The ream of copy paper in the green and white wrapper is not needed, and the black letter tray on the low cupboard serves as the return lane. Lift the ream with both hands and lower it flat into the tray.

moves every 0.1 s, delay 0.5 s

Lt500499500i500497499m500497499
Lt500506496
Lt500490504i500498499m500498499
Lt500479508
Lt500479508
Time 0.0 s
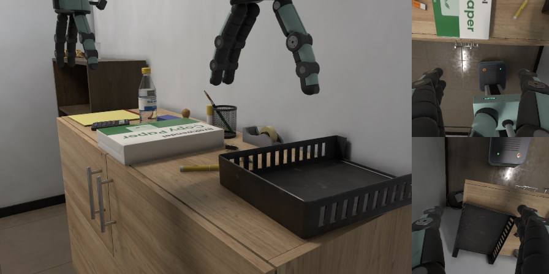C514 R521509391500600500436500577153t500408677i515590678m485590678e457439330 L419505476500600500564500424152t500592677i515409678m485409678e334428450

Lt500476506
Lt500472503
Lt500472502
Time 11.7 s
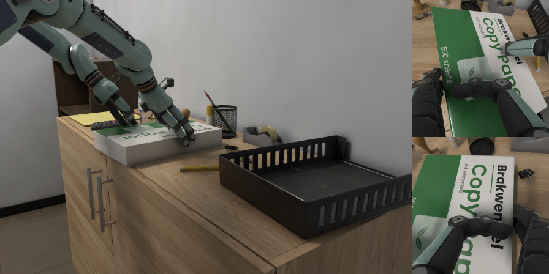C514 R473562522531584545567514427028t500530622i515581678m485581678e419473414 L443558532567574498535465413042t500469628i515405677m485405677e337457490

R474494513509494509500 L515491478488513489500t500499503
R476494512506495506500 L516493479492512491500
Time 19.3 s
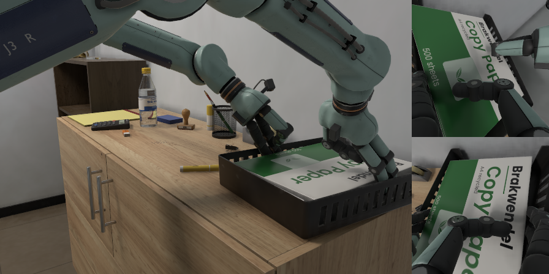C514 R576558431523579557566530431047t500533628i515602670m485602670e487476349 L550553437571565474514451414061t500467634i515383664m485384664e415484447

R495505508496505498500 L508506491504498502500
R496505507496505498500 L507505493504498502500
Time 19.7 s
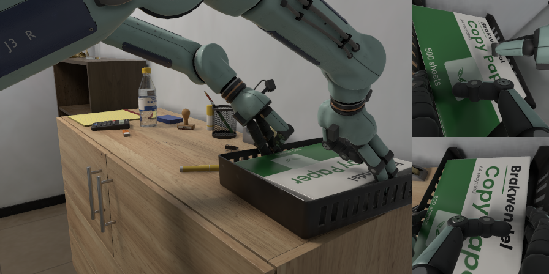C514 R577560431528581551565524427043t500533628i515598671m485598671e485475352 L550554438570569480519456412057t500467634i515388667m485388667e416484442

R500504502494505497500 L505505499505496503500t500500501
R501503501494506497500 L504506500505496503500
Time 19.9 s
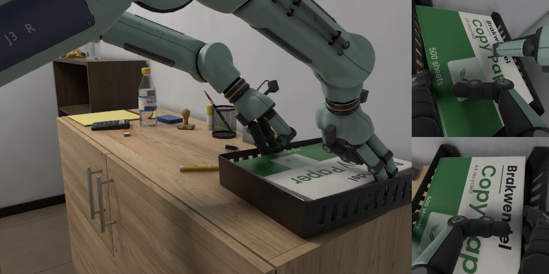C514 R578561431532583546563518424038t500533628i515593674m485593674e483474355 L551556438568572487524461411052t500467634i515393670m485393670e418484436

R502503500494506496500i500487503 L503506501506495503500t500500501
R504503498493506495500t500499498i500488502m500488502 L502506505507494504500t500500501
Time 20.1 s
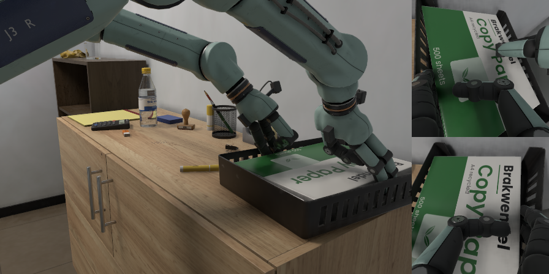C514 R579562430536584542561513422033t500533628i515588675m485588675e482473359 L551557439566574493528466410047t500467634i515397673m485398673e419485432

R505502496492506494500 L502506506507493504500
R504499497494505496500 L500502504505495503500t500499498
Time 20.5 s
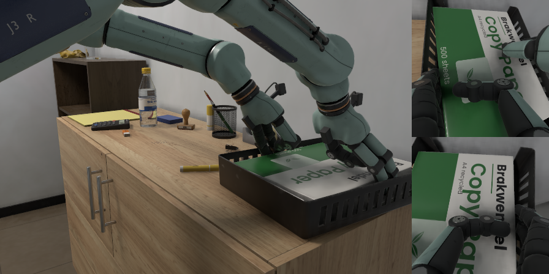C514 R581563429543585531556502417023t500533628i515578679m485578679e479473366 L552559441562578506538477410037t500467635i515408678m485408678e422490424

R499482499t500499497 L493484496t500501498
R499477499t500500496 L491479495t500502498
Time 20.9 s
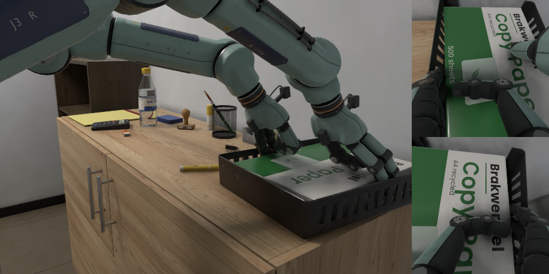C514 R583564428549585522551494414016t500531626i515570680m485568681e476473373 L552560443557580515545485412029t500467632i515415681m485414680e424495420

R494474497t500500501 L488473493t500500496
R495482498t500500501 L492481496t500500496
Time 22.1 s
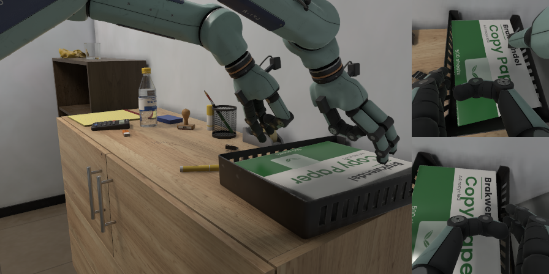C514 R580547426549584522550493414020t500505657i515548679m485548679e471465370 L544543440558580515545485412034t500497658i515440681m485440681e417477416

R487472489500500500500t500482499i500512500m500512500 L464475507t500517498i500488500m500488500
R487475489t500485500i500512500m500512500 L464477507t500515499i500489499m500488499
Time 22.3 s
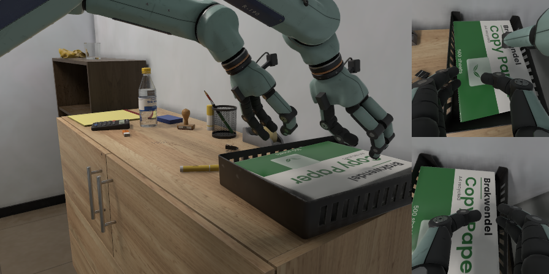C514 R579544425549584522550493414057t500468674i515548678m485548678e469462369 L541541441558580515544485412071t500538676i515445679m485445679e414471415

R488480490t500487500i500512500m500511500 L467482505t500512500i500489500m500489500
R490485492t500488500i500512500m500511500 L474487504t500512500i500489500m500489500
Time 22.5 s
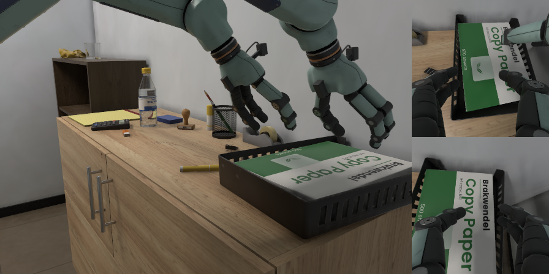C514 R576536423549584522550493414081t500451678i515554678m485554679e466457366 L534534442558580515544485412096t500557678i515439678m485439678e408461415

R494491495t500489500i500511500m500511500 L483493504t500511500i500489500m500489500
R497495497t500489500i500511500m500512500 L490495503t500511500i500489500m500489500
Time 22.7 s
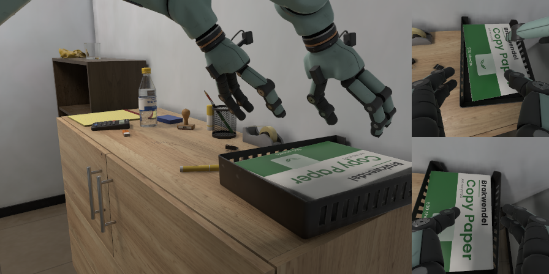C514 R574530421550584522550493414099t500439677i515561678m485561678e463452364 L526529444558580515544485412115t500569677i515431679m485432678e401453417

R499497498t500490500i500511500m500512500 L495498501t500505501
Rt500491500i500509500m500511499 Lt500503500
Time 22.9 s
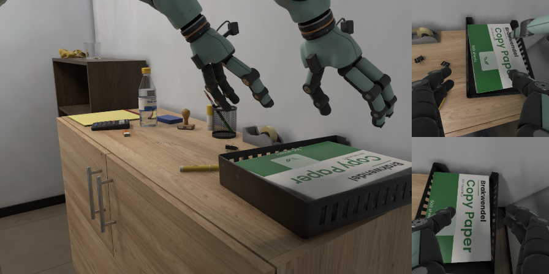C514 R571526419550584522550493414115t500431677i515568678m485568679e460449361 L519524445558580515544484412130t500577677i515425678m485424678e394447417

Rt500491500i500508500m500507500 Lt500502500
Rm500504500 Lt500502499
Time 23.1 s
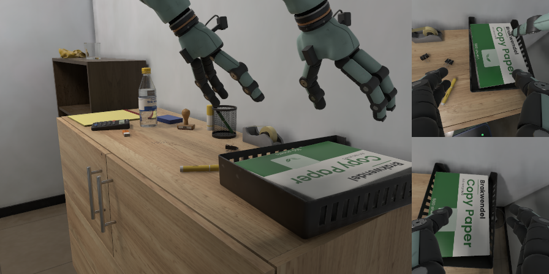C514 R569524417550584522550493414130t500424677i515575679m485575679e459447360 L515523446558580515544485412145t500584677i515417678m485417678e391444418

hold
hold
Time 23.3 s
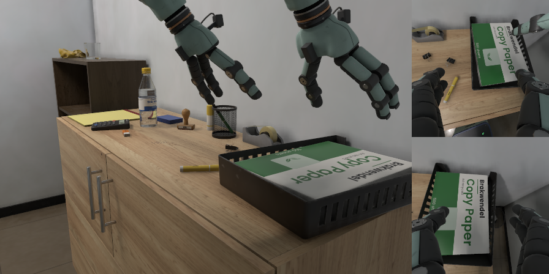C514 R569523417550584522550493414144t500417677i515583678m485583679e458447359 L514522446558580515544485412152t500590677i515410678m485410678e390443418

hold
hold
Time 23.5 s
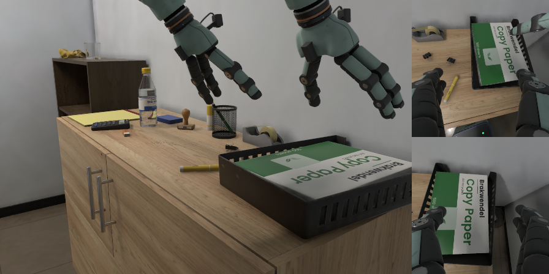C514 R569523417549584522550493414153t500411677i515588678m485589678e458447359 L514522446558580515544485412152t500591677i515409678m485409678e390443418

hold
hold
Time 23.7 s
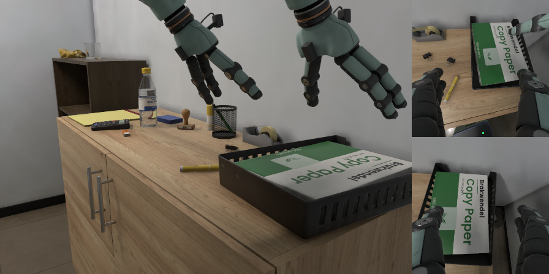C514 R569523417549584522550493414153t500408677i515591678m485591678e458447359 L514522446558580515545485412152t500592677i515409678m485410678e390443418

hold
hold
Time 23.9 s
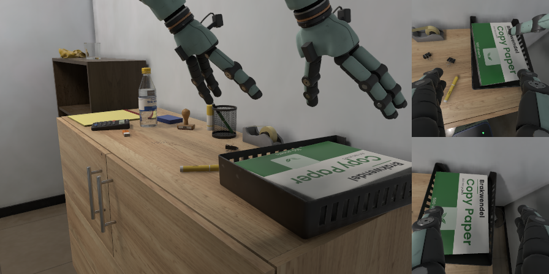C514 R569523417549584522550493414153t500408677i515591678m485591678e458447359 L514522446558580515545485412152t500592676i515409678m485410678e390443418

hold
hold
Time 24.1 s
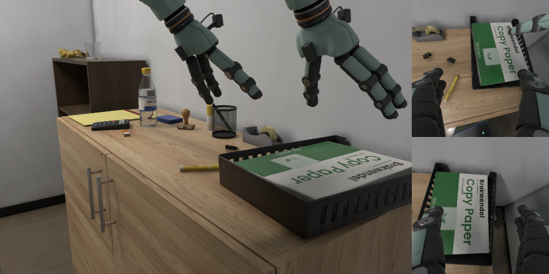C514 R569523417549584522550493414153t500408677i515591678m485591678e458447359 L514522446558580515545485412152t500592676i515409678m485410678e390443418

hold
hold
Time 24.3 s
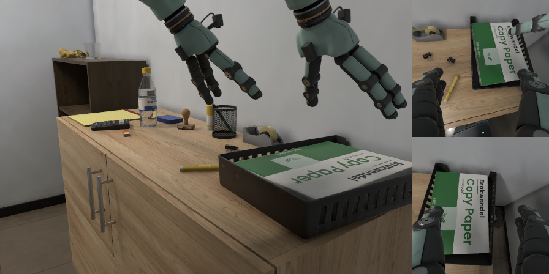C514 R569523417549584522550493414153t500408677i515591678m485591678e458447359 L514522446558580515545485412152t500592676i515409678m485410678e390443418

hold
hold
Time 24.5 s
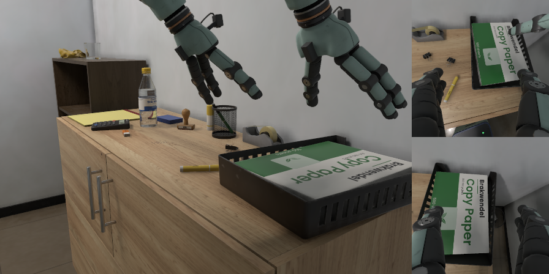C514 R569523417549584522550493414153t500408677i515591678m485591678e458447359 L514522446558580515545485412152t500592676i515409678m485410678e390443418

done
